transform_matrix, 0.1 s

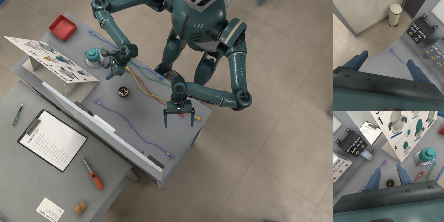R 537 -178 1101, 47 -40 -78, -64 -77 1, 46. L 537 257 1102, 47 40 -79, 64 -77 -1, 110. Base. Camera 865 402 2431, -25 -17 -95, -60 80 2
right matrix: 0.606 -0.641 0.471 0.537 -0.499 -0.768 -0.403 -0.178 0.620 0.009 -0.785 1.101; gripper: 0.046
left matrix: 0.607 0.641 0.469 0.537 0.499 -0.767 0.404 0.257 0.619 -0.011 -0.785 1.102; gripper: 0.110
base: 0.000 0.000 0.000

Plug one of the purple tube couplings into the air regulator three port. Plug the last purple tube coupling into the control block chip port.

right matrix: 0.586 -0.671 0.455 0.545 -0.522 -0.742 -0.421 -0.177 0.620 0.009 -0.785 1.085
left matrix: 0.580 0.681 0.448 0.545 0.530 -0.733 0.428 0.257 0.619 -0.011 -0.785 1.086; gripper: 0.102
